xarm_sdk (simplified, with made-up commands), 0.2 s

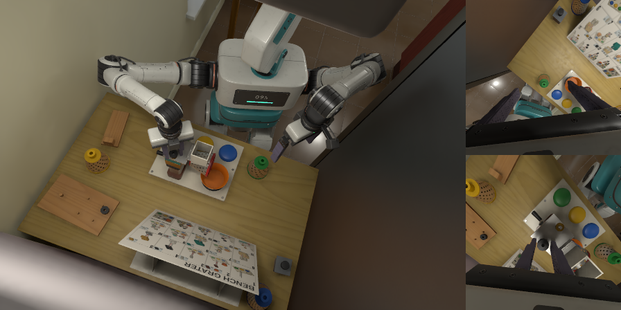R 363 -313 207, 0 0 -100, -29 96 0, 37. L 401 60 359, 0 0 -100, 50 -87 0, 128. Base. Camera 790 -242 1171, -40 13 -91, 2 99 13
right.set_servo_cartesian([363.3, -313.2, 207.2, 180.0, 0.2, -163.0])
right.set_gripper_position(248)
left.set_servo_cartesian([400.5, 60.2, 358.7, 179.9, 0.1, 30.1])
left.set_gripper_position(850)
base.move(0.0, 0.0, 0.0)

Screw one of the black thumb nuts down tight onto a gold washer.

right.set_servo_cartesian([363.3, -313.1, 207.3, 180.0, 0.1, -138.0])
left.set_servo_cartesian([400.3, 60.3, 358.8, 179.9, 0.1, 30.1])
base.move(-0.3, 0.0, 0.0)
